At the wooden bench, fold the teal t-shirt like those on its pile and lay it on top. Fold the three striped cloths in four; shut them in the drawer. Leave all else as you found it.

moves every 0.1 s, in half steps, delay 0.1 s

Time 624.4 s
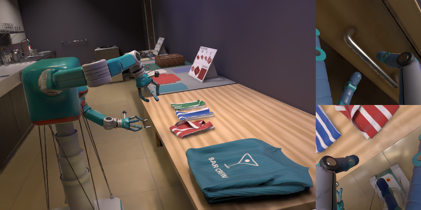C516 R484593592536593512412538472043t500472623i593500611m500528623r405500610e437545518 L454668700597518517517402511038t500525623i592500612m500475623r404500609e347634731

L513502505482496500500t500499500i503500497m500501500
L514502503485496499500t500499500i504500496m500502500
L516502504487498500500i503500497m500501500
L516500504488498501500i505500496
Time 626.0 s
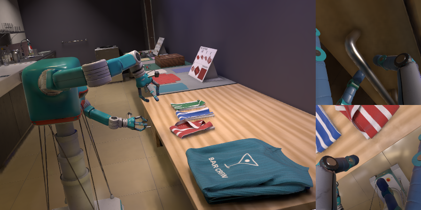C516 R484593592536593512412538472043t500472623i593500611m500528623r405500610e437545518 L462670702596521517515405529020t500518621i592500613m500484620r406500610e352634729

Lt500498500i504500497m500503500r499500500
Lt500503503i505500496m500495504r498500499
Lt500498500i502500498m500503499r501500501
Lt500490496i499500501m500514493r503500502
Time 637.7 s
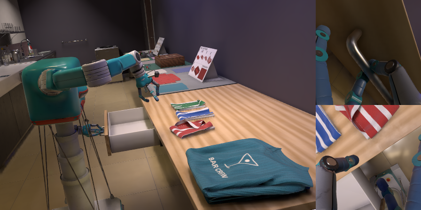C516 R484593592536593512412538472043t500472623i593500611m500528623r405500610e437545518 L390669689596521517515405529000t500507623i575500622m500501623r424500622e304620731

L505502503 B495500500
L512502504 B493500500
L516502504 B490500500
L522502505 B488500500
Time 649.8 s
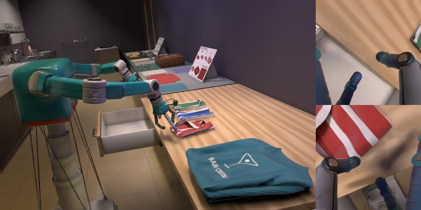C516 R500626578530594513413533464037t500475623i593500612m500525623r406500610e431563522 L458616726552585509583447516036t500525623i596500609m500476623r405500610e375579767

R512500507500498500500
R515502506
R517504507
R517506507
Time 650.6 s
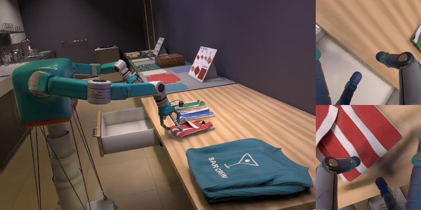C516 R507629581530595513413532463037t500475623i593500612m500525623r406500610e434566529 L458616726552585509583447516036t500525623i596500609m500476623r405500610e375579767

R506518501
R504518500
R502518501
R499516502
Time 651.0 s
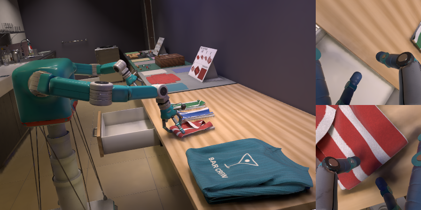C516 R509633581530595513413532463037t500475623i593500612m500525623r406500610e435569531 L458616726552585509583447516036t500525623i596500609m500476623r405500610e375579767

R500510500
R500504500
R498500499
hold
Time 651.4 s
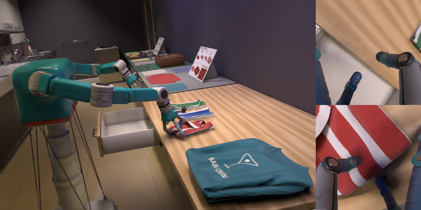C516 R509636582530595513413532463037t500475623i593500612m500525623r406500610e435570532 L458616726552585509583447516036t500525623i596500609m500476623r405500610e375579767

hold
R500498500501500498500r498500498
R500500500500500496500t500505498i503500497m500492497r499500499
R500500500501500494500t500514494i501500499m500480491r501500501
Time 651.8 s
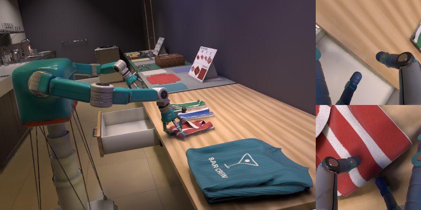C516 R509636582531594513413533463037t500475623i593500612m500525623r406500610e435571532 L458616726552585509583447516036t500525623i596500609m500476623r405500610e375579767

R502498501504500493500t500518492i498500501m500475488r503500503
R502496501504500493500t500521488i497500502m500472482r505500504
R499498502504500493500t500519487i496500503m500475481r505500504
R499498502505500491500t500515490i498500502m500481486r505500504
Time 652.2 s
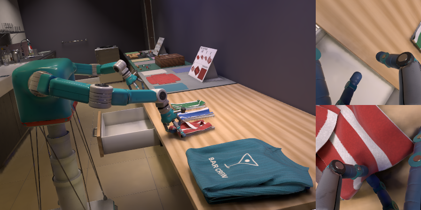C516 R510637582535592515415538464000t500491616i587500616m500505614r409500613e434571530 L458616726552585509583447516036t500525623i596500609m500476623r405500610e375579767

R500498500503500490500t500515491i499500501r504500503
R502498501503500490500t500517489m500479485r503500502
R500498500506500489500t500519488m500478484
R500498500505500487500t500519488m500478485r502500501
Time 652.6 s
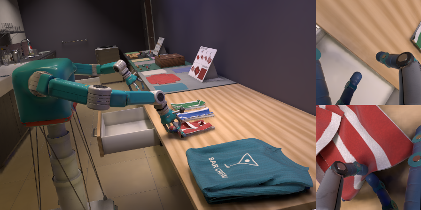C516 R510637582542589518418545465000t500490619i586500617m500504615r414500617e433572528 L458616726552585509583447516036t500525623i596500609m500476623r405500610e375579767

R500498500506500485500t500519489i499500500m500480486r502500501
R500500500508500481500t500518489m500481487r503500502
R500500500509500480500t500518490m500482488r504500502e486506479
R497500501509498478500i496500502m500482488
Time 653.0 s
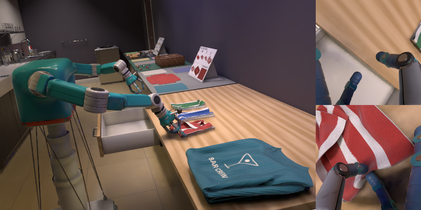C516 R511637582551583521423555467000t500491621i584500618m500504617r416500618e430573524 L458616726552585509583447516036t500525623i596500609m500476623r405500610e375579767

R497500501510498476500t500520486i494500503m500478483r501500501
R498498499508500484500t500525481m500472475r502500501
R498496499t500525479i495500502m500471473r502500501
Ri496500502r499500499
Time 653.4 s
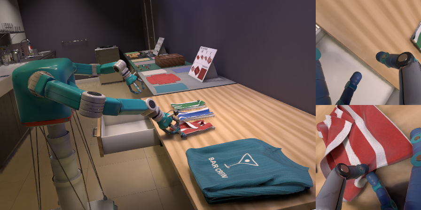C516 R511637582563573527433568471000t500491622i579500620m500504619r420500620e427576520 L458616726552585509583447516036t500525623i596500609m500476623r405500610e375579767

Rr500500499
R500496500r501500500
Rr503500501
Rr504500502
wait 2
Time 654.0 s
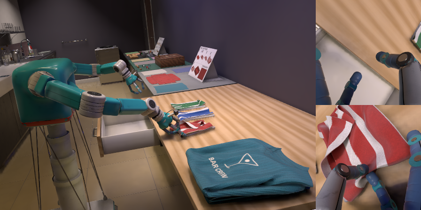C516 R511637583563573527433568471000t500492622i576500622m500505618r423500621e427576520 L458616726552585509583447516036t500525623i596500609m500476623r405500610e375579767

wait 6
R498490499
R500482500499500502500
R500472500498500504500
R500468500497500505500
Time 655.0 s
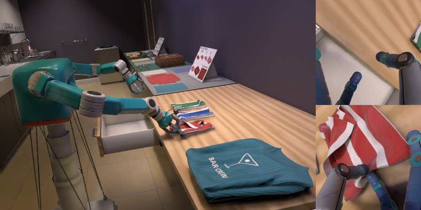C516 R511635583562574527432568471000t500492622i576500622m500505618r425500622e427575520 L458616726552585509583447516036t500525623i596500609m500476623r405500610e375579767

R502464501497500505500
R502462501497500505500
R504462502498500508500
R505462503497500510500
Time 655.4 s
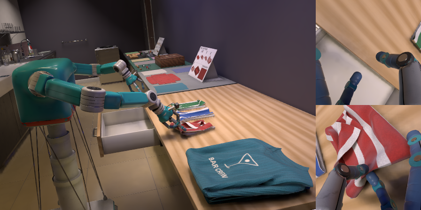C516 R512628583559576526430564470000t500492622i575500622m500505618r425500622e428570520 L458616726552585509583447516036t500525623i596500609m500476623r405500610e375579767

R507462504494500511500
R507464504494500511500
R509464505495500509500
R512464504495500509500
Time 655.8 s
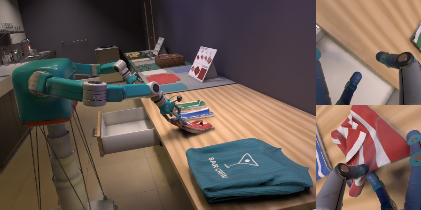C516 R513621583553582523425558468000t500492622i575500622m500505619r425500622e431565523 L458616726552585509583447516036t500525623i596500609m500476623r405500610e375579767

R512468504495500509500
R512472504496500507500
R507478504497500505500
R504484502498500504500
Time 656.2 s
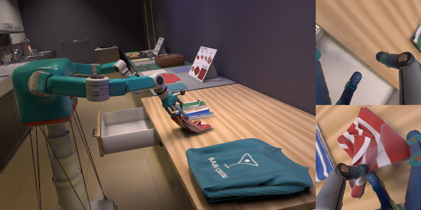C516 R516615584547586520422552466000t500492622i575500622m500505619r425500622e434562527 L458616726552585509583447516036t500525623i596500609m500476623r405500610e375579767

R502490501
hold
hold
hold
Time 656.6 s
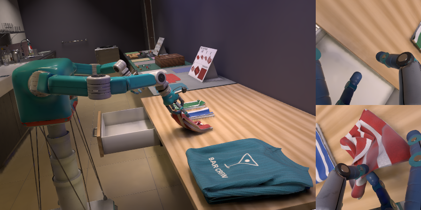C516 R516613585546587520421550465000t500492622i575500622m500505619r425500622e435561529 L458616726552585509583447516036t500525623i596500609m500476623r405500610e375579767

R504490502499500502500
R510482503500502504500
R516474504499502506500
R520468504496500507500
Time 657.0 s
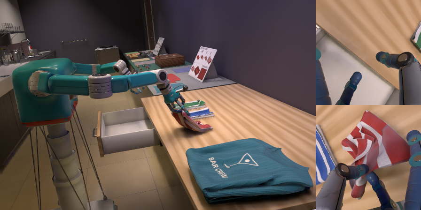C516 R517611585545587519420549466000t500492622i575500622m500505619r425500622e435560530 L458616726552585509583447516036t500525623i596500609m500476623r405500610e375579767

R521464507496500507500
R520460509496502507500
R516458508496502507500
R511456508498502508500
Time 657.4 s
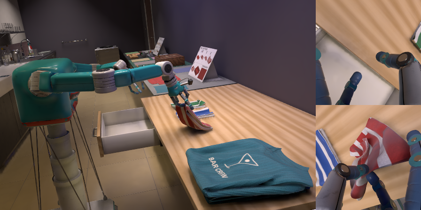C516 R522604587539591517416542465000t500492622i575500622m500505619r425500622e439557539 L458616726552585509583447516036t500525623i596500609m500476623r405500610e375579767

R508456506497502510500
R503456506495502509500
R498454508496504507500
R498454508496506507500
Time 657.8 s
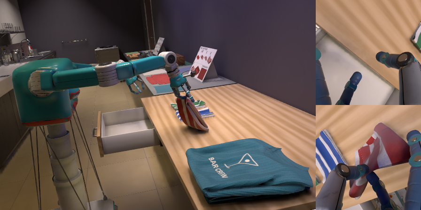C516 R524595589533593514413536465000t500492621i575500622m500505619r425500622e441552547 L458617726552585509583447516036t500525623i596500609m500476623r405500610e375579767

R498454508496506507500
R497456510496504507500
R497460510497504505500
R498464508497504505500
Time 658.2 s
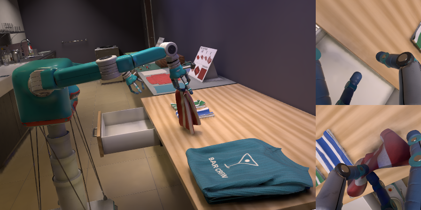C516 R523585590528595510410530468000t500492621i575500622m500505619r425500622e442547555 L458616726552585509583447516036t500525623i596500609m500476623r405500610e375579767

R499472506498504504500
R497480505499502502500
R497488501
hold
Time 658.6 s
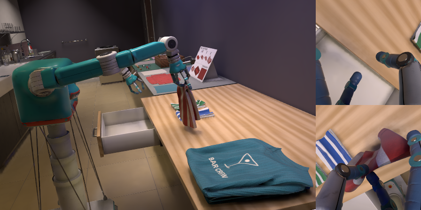C516 R523581592526596509409528470000t500492621i575500622m500505619r425500622e442543562 L458617726552585509583447516036t500525623i596500609m500476623r405500610e375579767

hold
hold
R497496501
hold
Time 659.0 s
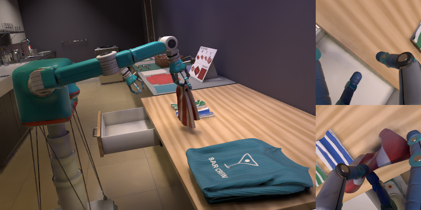C516 R523581592526596509409528469000t500492621i575500622m500505619r425500622e442543563 L458616726552585509583447516036t500525623i596500609m500476623r405500610e375579767

R498496499
hold
hold
hold
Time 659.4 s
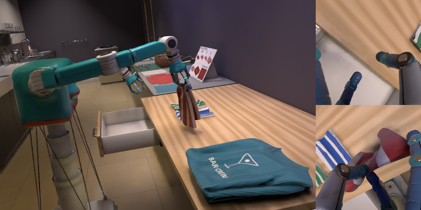C516 R523581592526596509409528469000t500492621i575500622m500505619r425500622e442543563 L458616726552585509583447516036t500525623i596500609m500476623r405500610e375579767

hold
hold
hold
hold
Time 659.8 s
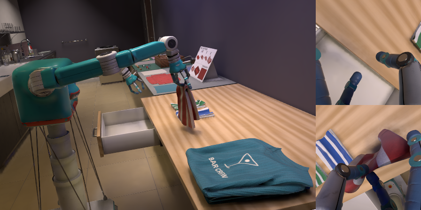C516 R523581592526596509409528469000t500492621i575500622m500505619r425500622e442543563 L458616726552585509583447516036t500525623i596500609m500476623r405500610e375579767

hold
hold
hold
hold
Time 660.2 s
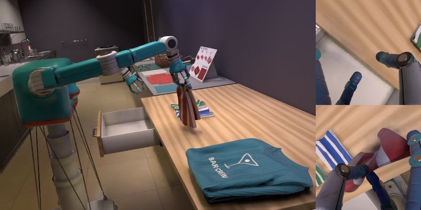C516 R523581592526596509409528469000t500492621i575500622m500505619r425500622e442543563 L458616726552585509583447516036t500525623i596500609m500476623r405500610e375579767

hold
hold
hold
hold
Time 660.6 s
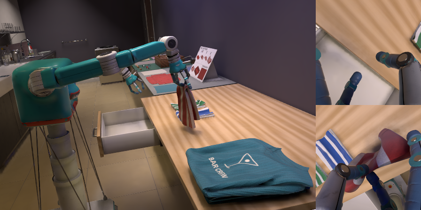C516 R523581592526596509409528469000t500492621i575500622m500505619r425500622e442543563 L458616726552585509583447516036t500525623i596500609m500476623r405500610e375579767

hold
hold
hold
hold
hold
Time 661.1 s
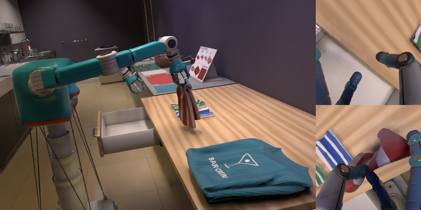C516 R523581592526596509409528469000t500492621i575500622m500505619r425500622e442543563 L458616726552585509583447516036t500525623i596500609m500476623r405500610e375579767

hold
hold
hold
hold
